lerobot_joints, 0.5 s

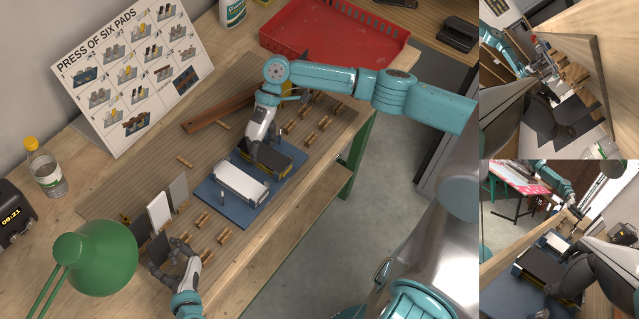R joints 77 11 -62 45 98 -82 -60, 555 -56 962, -17 2 -98, 1 100 2, 33, tips 15 13 124, 15 79 125, 6 44 67. L joints 10 53 -12 100 119 -26 -151, 559 317 981, 98 -2 -21, 2 100 0, 39, tips 15 -10 124, 15 -84 125, 7 -44 74. Torso joints 338. Base. Camera 114 597 2107, 35 -43 -83, -79 -62 0
{"right_j1.pos": 76.9, "right_j2.pos": 11.1, "right_j3.pos": -62.0, "right_j4.pos": 44.5, "right_j5.pos": 97.8, "right_j6.pos": -82.1, "right_j7.pos": -60.2, "right_grip.pos": 35, "right_thumb_x.pos": 15.2, "right_thumb_y.pos": 13.0, "right_thumb_z.pos": 124.1, "right_index_x.pos": 15.2, "right_index_y.pos": 79.3, "right_index_z.pos": 125.4, "right_middle_x.pos": 6.2, "right_middle_y.pos": 43.6, "right_middle_z.pos": 67.1, "left_j1.pos": 10.3, "left_j2.pos": 52.7, "left_j3.pos": -12.4, "left_j4.pos": 99.5, "left_j5.pos": 118.8, "left_j6.pos": -25.6, "left_j7.pos": -151.2, "left_grip.pos": 40, "left_thumb_x.pos": 15.0, "left_thumb_y.pos": -9.9, "left_thumb_z.pos": 124.4, "left_index_x.pos": 14.8, "left_index_y.pos": -83.6, "left_index_z.pos": 125.4, "left_middle_x.pos": 6.5, "left_middle_y.pos": -43.7, "left_middle_z.pos": 74.2, "t1.pos": 338.0, "forward.pos": 0.0, "left.pos": 0.0, "turn_left.pos": 0.0}

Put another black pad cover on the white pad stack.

{"right_j1.pos": 76.5, "right_j2.pos": 10.3, "right_j3.pos": -61.8, "right_j4.pos": 42.3, "right_j5.pos": 97.9, "right_j6.pos": -82.3, "right_j7.pos": -62.2, "right_grip.pos": 19, "right_thumb_x.pos": 15.4, "right_thumb_y.pos": 17.2, "right_thumb_z.pos": 123.9, "right_index_x.pos": 15.8, "right_index_y.pos": 74.5, "right_index_z.pos": 124.9, "right_middle_x.pos": 6.2, "right_middle_y.pos": 43.6, "right_middle_z.pos": 67.9, "left_j1.pos": 10.8, "left_j2.pos": 52.5, "left_j3.pos": -12.7, "left_j4.pos": 99.2, "left_j5.pos": 118.7, "left_j6.pos": -25.7, "left_j7.pos": -151.0, "left_grip.pos": 38, "left_thumb_x.pos": 15.0, "left_thumb_y.pos": -11.9, "left_thumb_z.pos": 124.4, "left_index_x.pos": 14.8, "left_index_y.pos": -80.6, "left_index_z.pos": 125.4, "left_middle_x.pos": 6.6, "left_middle_y.pos": -43.7, "left_middle_z.pos": 74.3, "t1.pos": 337.9, "forward.pos": 0.0, "left.pos": -0.2, "turn_left.pos": 0.0}
